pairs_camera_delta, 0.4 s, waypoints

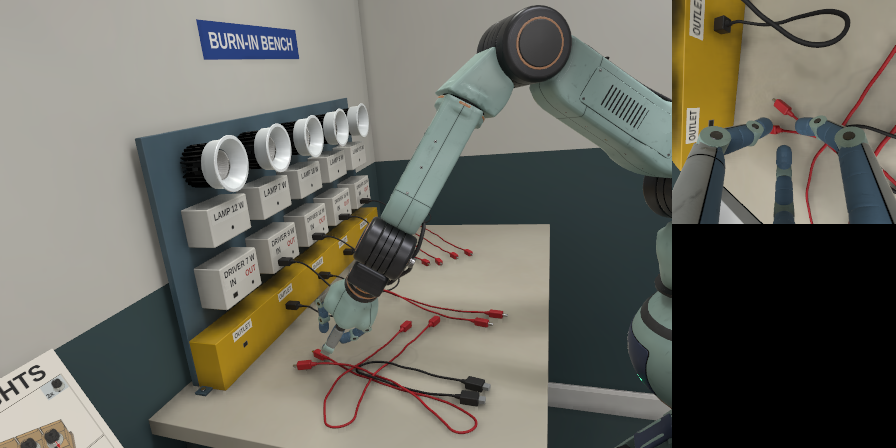R -6 205 892, -31 67 67, 60 69 -41, 29, tips 0 -22 147, 19 11 146, -20 11 147. Base. Camera 1298, -13 -95 -27

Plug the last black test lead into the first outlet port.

position x=-9 y=+7 z=+17 rotation rx=+1.7 ry=-0.8 rz=+1.9 grip=+1 thumb thumb_x=+0 thumb_y=-1 thumb_z=-1 index index_x=+1 index_y=+1 index_z=+0 middle middle_x=-1 middle_y=+1 middle_z=+0 | base forward=+0 left=+0 turn_left=+0.0
